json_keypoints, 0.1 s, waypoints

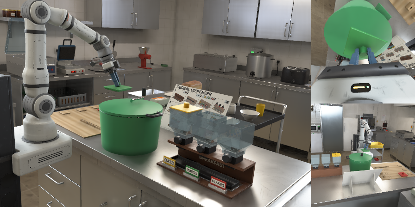R 450 -113 324, 20 -36 -91, 87 50 -1, 25. Base. Camera -747 -1238 641, 78 57 -25, 60 -80 5
{"arm": {"points": [425.8, -69.7, 433.3, 430.2, -123.9, 324.0, 468.9, -101.8, 323.7]}, "base": [0.0, 0.0, 0.000]}

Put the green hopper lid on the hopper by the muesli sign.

{"arm": {"points": [421.4, -171.5, 450.6, 439.1, -219.3, 341.5, 457.4, -207.8, 341.6]}, "base": [-1.2, 0.0, 0.000]}
